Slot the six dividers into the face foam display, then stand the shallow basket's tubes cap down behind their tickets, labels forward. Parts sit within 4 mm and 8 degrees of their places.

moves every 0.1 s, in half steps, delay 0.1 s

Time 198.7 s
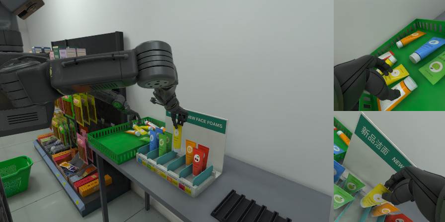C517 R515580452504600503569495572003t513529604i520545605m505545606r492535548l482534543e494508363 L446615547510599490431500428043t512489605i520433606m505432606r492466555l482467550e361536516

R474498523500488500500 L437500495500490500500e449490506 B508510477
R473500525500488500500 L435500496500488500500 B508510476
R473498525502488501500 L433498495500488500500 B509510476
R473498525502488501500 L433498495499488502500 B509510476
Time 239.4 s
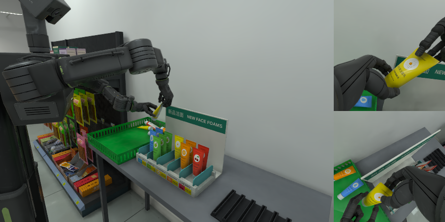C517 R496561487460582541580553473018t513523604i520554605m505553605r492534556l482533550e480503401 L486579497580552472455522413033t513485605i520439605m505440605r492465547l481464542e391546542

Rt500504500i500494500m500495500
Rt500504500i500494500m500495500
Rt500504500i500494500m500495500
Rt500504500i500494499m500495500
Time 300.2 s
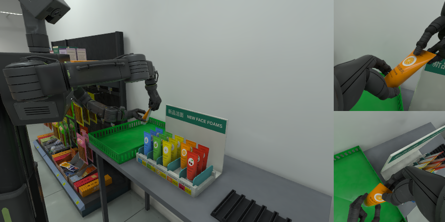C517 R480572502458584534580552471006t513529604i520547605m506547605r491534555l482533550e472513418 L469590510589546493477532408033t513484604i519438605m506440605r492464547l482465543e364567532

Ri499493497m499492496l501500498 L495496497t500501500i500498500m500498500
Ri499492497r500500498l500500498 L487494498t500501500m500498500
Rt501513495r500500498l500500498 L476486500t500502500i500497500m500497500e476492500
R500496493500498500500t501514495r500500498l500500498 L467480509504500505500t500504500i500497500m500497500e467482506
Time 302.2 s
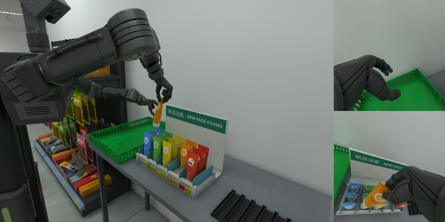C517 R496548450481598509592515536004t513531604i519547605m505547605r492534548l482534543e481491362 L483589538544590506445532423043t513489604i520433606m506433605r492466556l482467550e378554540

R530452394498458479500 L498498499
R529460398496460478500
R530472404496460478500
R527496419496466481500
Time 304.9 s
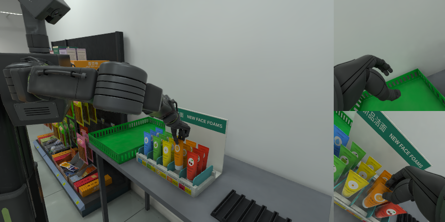C517 R515587427503600503569496572004t512530605i519547605m505546605r492535547l482535542e479518340 L483589538544590506445532423043t513489604i520433606m506433605r492466556l482467550e378555540

hold
L498498499
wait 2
R497504501500498500500
R496510502500496500500 L498498499
R495518504500496500500
R495526504500496500500
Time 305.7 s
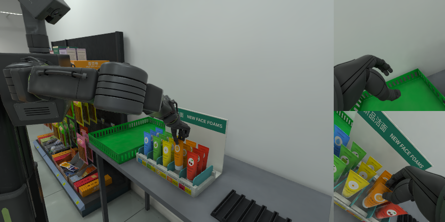C517 R515588427503600503568496573004t512530605i519547605m505546605r492535547l482535542e480519340 L483589538544590506445532423043t513489604i520433606m506433605r492466556l482467550e378555540

R496530502
R497532501
R498530499
R498526499
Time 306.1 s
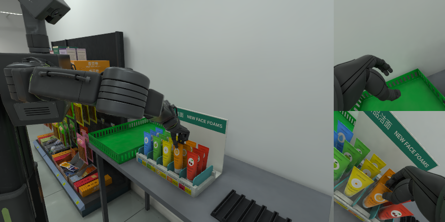C517 R514593428503600503567496574004t512530605i519547605m505546605r492535547l482535542e480521342 L483589538544590506445532423043t513489604i520433606m506433605r492466556l482467550e378555540

R498518499
R498510499
hold
hold
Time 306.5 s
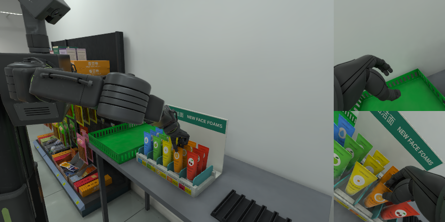C517 R514597428503600503567496574004t512530605i519547605m505546605r492535547l482535542e480524342 L483589538544590506445532423043t513489604i520433606m506433605r492466556l482467550e378555540

Rt500510496i500496498m500494497r500501500
R497498498t500504499i500498499m500498499
Rt500499500i500501500m500501500r500499500
R498494496t500499500i499502500m500501500r500499500
R496482495t500498500m500502500
R496464492t500498500i500503500m500502500
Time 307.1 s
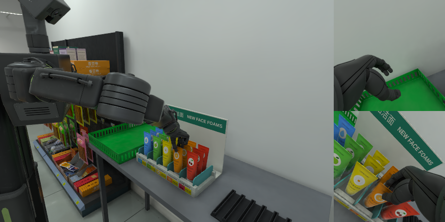C517 R514597428503600503567496574007t512529605i520548605m505548605r492535547l482535542e480524342 L483589538544590506445532423043t513489604i520433606m506433605r492466556l482467550e378555540

R499438484500496500500t500495500i500506500m500506500r500500501l500499501e493456485 Le501502498
R507420476496490502500t500490500i500511500m500511500r500499503l501498502e489442480
R527410461492478504500t501486500i500514500m500515500l500499503e486436478
R549412447490470508500r500499506l501498504e485442480
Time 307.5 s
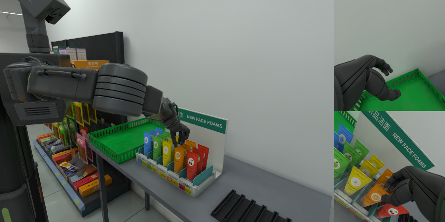C517 R515588426503600503566496575018t512524605i519554605m505554605r492535548l482534543e479518339 L483589538544590506445532423043t513489604i520433606m506433605r492466556l482467550e378555540

R564412440490464508500i501506500l500499505
R567418439490462508500
R551432451494466505500r500500502
R535450464495474504500l500500501
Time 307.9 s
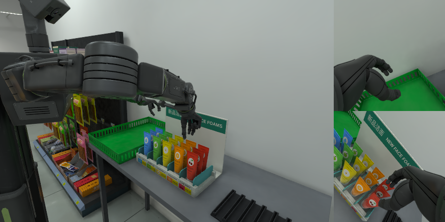C517 R524573416498600496550504586040t513513605i520565605m505565605r492534554l482533549e476510335 L483589538544590506445532423043t513489604i520433606m506433605r492466556l482467550e378555540

R519470479
hold
hold
R497500501500498500500t500501500
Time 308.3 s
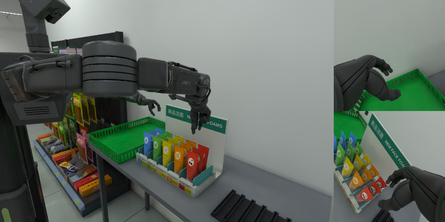C517 R530567411497600494540507591040t513512605i520565605m505565605r492533555l482533550e476509335 L483589538544590506445532423043t513489604i520433606m506433605r492466556l482467550e378555540

hold
hold
R497498498
R492500504500502500500t500506500i500495500m500494500
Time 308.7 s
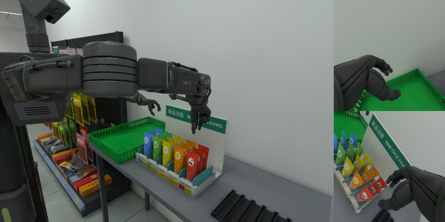C517 R530567411497600494539507592040t513513605i520565605m505565605r492533555l482533550e476509335 L483589538544590506445532423043t513489604i520433606m506433605r492466556l482467550e378555540

R484504516500504500500t500511500i500489500m500489500
R472512537500508500500t500505499i500498500m500498499
R455520561501512498500i500499500m500499500
R440526580502514497500t500504500i500496500m500496500e517484539
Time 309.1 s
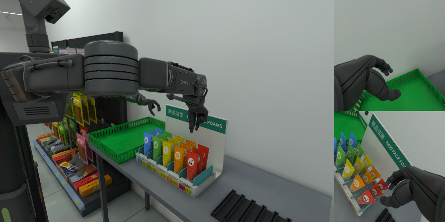C517 R527568415497600494542507590026t513521604i520559605m505559605r492533555l482533550e477509336 L483589538544590506445532423043t513489604i520433606m506433605r492466556l482467550e378555540

R433530590504516498500t500504500i499496500m500496500e521480551
R428530593504516498500t500500501i500498500m500499500
R428532593504518498500t499500500i500499500m500499500
R428530593504518498500t500506498i500497499m500497499
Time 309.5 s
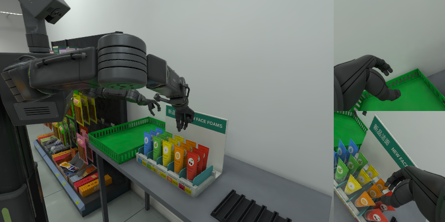C517 R516573431498600495551505586021t513522605i520556605m505556605r492533555l482533550e480506344 L483589539544590506445532423043t513489604i520433606m506433605r492466556l482467550e378555540

R429532595504518498500t500502500i500498500m500498500
R429532595504518498500t500504499i500498499m500499499
R429532595504518498500t500499501i500500501m500500501e521522595
R429530592504518498500
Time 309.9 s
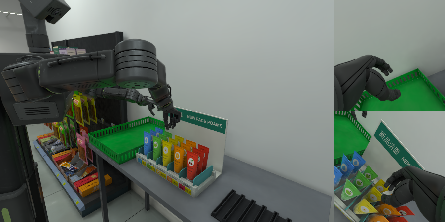C517 R504579447499600497559503580015t513526604i520553605m505554605r492533555l482533550e484507357 L483589539544590506445532423043t513489604i520433606m506433605r492466556l482467550e378555540

R430530590504518498500
R440526580506516499500t500499500
R453520560504512498500
R469512537503508499500
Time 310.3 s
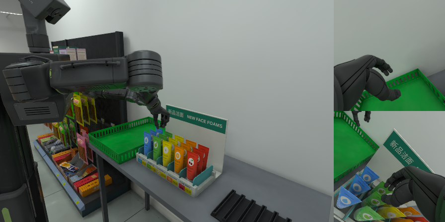C517 R493584463500600499567501574017t513525605i520554606m505554606r492533555l482533550e487512374 L483589539544590506445532423043t513489604i520433606m506433605r492466556l482467550e378555540

R484506516
hold
hold
hold
hold
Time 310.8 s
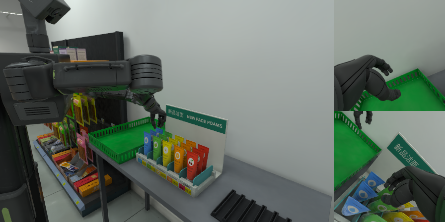C517 R490586466500600499569501572017t513524604i520554606m505554606r492533555l482533550e486515379 L483589539544590506445532423043t513489604i520433606m506433605r492466556l482467550e378555540

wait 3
R491506503501504498500
R480512511501508498500e498508523
R469518520501512498500e496512541
R466522525500514500500
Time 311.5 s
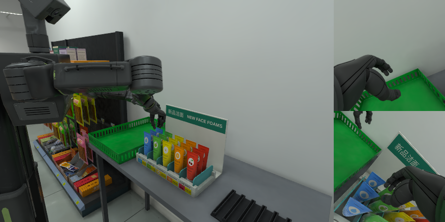C517 R489587467500600500571500571017t513524604i520554606m505554606r492533555l482533550e486516381 L483589539544590506445532423043t513489604i520433606m506433605r492466556l482467550e378555540

R472530519500512500500
R483536510
R492538502
R497534498
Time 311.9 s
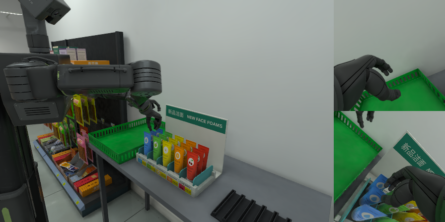C517 R484593471500600500575500566017t513524604i520554606m505554606r492533555l482533550e486520388 L483589539544590506445532423043t513489604i520433606m506433605r492466556l482467550e378555540

R498524496
hold
R497502498
hold
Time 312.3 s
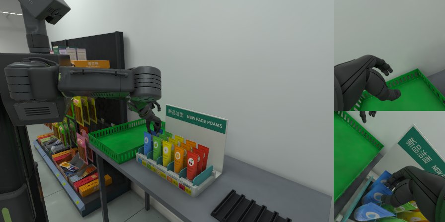C517 R484597471500600500575500566017t513524604i520554606m505554606r492533555l482533550e485523388 L483589539544590506445532423043t513489604i520433606m506433605r492466556l482467550e378555540

hold
hold
Rt500505500i500493500m500494500
R499500497
Rt500505500i500492499m500494499
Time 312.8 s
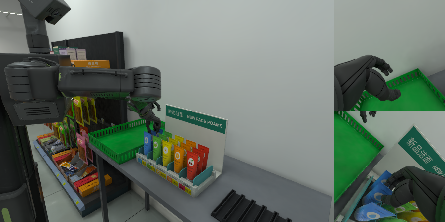C517 R484597471500600500575500566015t513525604i520553606m505553606r492533555l482533550e485523388 L483589539544590506445532423043t513489604i520433606m506433605r492466556l482467550e378555540

R498500499t500505500i500492499m500494499
Rt500499500i500498500m500494500
Rt500502499i499498499m500500499
Rt501508497i499497498m500499498
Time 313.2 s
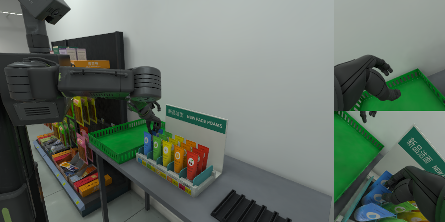C517 R484597471500600500575500566005t512528605i521546606m505546606r492533555l482533550e485523388 L483589539544590506445532423043t513489604i520433606m506433605r492466556l482467550e378555540

Rt501511497r500500498l501500498
Rt501509498i499496499m500498499
Rt501507498m500497499r500500497
Rl500500498
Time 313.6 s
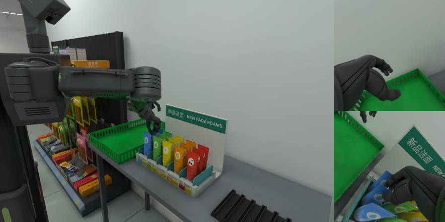C517 R484597471500600500575500566004t513530604i520546606m505547605r492533553l482533548e485523388 L483589539544590506445532423043t513489604i520433606m506433605r492466556l482467550e378555540

Ri499495498r500500498
hold
Rr500501498l500501498
R499498497
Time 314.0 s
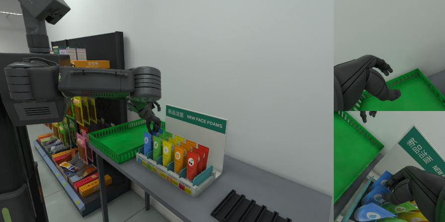C517 R484597471500600500575500566004t512529604i520545605m505547605r492534551l482533546e485523388 L483589539544590506445532423043t513489604i520433606m506433605r492466556l482467550e378555540

R499494497500502500500
R499492497500498500500
R501492498500494500500i499496499r499501499l500501499
R503494499502488501500
R503494502502486501500
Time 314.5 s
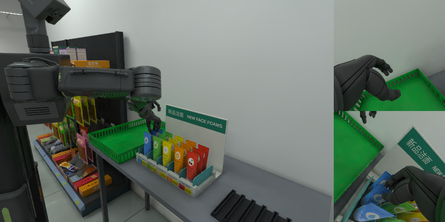C517 R484596471500600500574500567004t512529604i520546606m505547605r492535549l482534544e485522387 L483589539544590506445532423043t513489604i520433606m506433605r492466556l482467550e378555540

R503496502501486498500
hold
hold
hold
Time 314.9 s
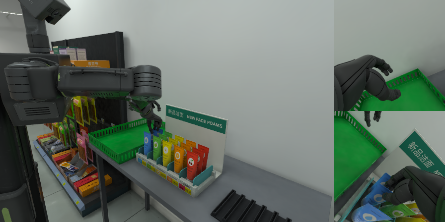C517 R485595472500600500569500572004t512529604i520545606m505547605r491535549l482535544e486522387 L483589539544590506445532423043t513489604i520433606m506433605r492466556l482467550e378555540

hold
R498498499502506501500
R499500502500510500500
R498502503500510500500
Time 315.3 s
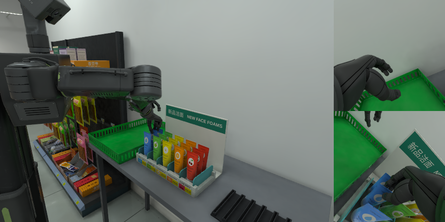C517 R485595472501600500570499572004t512529604i520545606m505547605r491535549l482535544e486522387 L483589539544590506445532423043t513489604i520433606m506433605r492466556l482467550e378555540

R497506501e497500515
Re499496504
hold
hold
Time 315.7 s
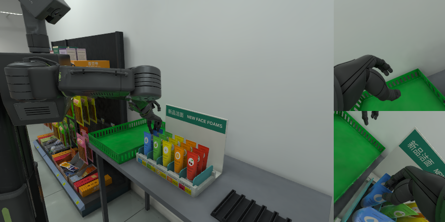C517 R485596473501600500573500569004t512529604i520545606m505547605r491535549l482535544e485522389 L483589539544590506445532423043t513489604i520433606m506433605r492466556l482467550e378555540

hold
hold
Rt501504499i499498499m500498499
R498496499t500501500i500499500m500499500
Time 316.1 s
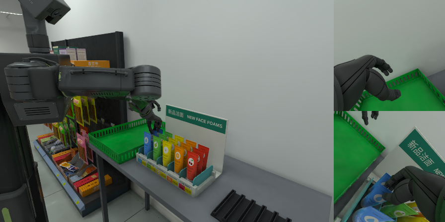C517 R485596473500600500573500569004t512529604i520545606m505547605r491535549l482535544e485522389 L483589539544590506445532423043t513489604i520433606m506433605r492466556l482467550e378555540

Rt500499500i500501500m500501500
R499494497t500498500i500502500m500502500
R499486497t500498500i500503500m500503500
R499476497t500497500i500503500m500504500
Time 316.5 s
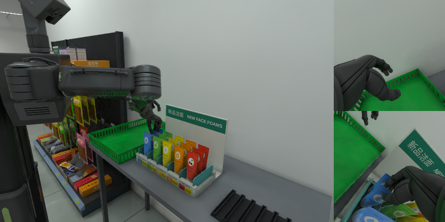C517 R485596473501600500573500569007t512528605i520547606m506548605r491535549l482535544e485522389 L483589539544590506445532423043t513489604i520433606m506433605r492466556l482467550e378555540

R501466496t500495500i500508500m500505500r500499502l500500501
R504460491500498500500t500497500i500506500r500498503l500500503
R512460479500494500500t500499500i500504499l500498504
R523464467500492500500r500499503
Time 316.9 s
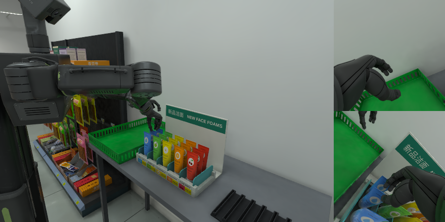C517 R485590472500600500572500569018t512523605i520554606m506553605r491534551l482534546e486518386 L483589539544590506445532423043t513489604i520433606m506433605r492466556l482467550e378555540

R525472464501492503500l500500501
R523480467501494503500t500501500l501500501
R512488479r500500502l501500501
R505494489500498500500l501499502
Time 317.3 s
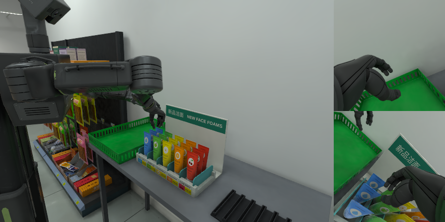C517 R489586467499600500569500572017t512524605i520554605m506554605r491533553l482533548e486515379 L483589538544590506445532423043t513489604i520433606m506433605r492466556l482467550e378555540

hold
Rr500501501l500500501
hold
hold
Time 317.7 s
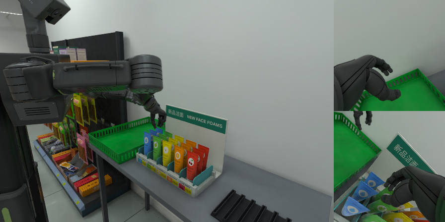C517 R490585466500600500569500573017t512525605i520554605m506554605r491533555l482533550e487515379 L483589539544590506445532423043t513489604i520433606m506433605r492466556l482467550e378555540

R489506505e499498516
R480512515500498500500e498506528
R470518525e498514535
R466524528499498497500e496520541
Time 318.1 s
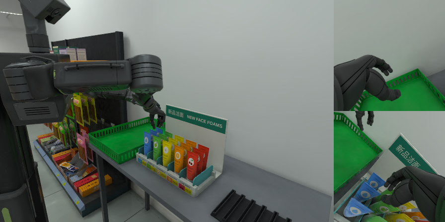C517 R488587468500600500568500573017t512525605i520554605m506554605r491534556l482533550e486515380 L483589539544590506445532423043t513489604i520433606m506433605r492466556l482467550e378555540

R472532522
R482536512
R491538503500498500500
R496534499
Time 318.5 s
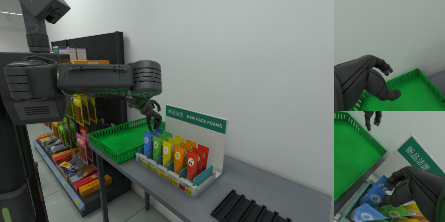C517 R484592472501600500568500573017t512525605i520554605m506554605r491534556l482533550e486518386 L483589539544590506445532423043t513489604i520433606m506433605r492466556l482467550e378555540

R497524498
hold
hold
hold
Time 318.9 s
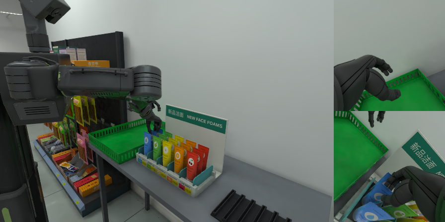C517 R484596472500600500567500574017t512525605i520554605m506554605r491534556l482533550e486522387 L483589539544590506445532423043t513489604i520433606m506433605r492466556l482467550e378555540

hold
R499500497t500506500i500496500m500495500
R499500497502500501500
R499500497t500506500i499496500m500495500
Rt500505500i499496500m500495500
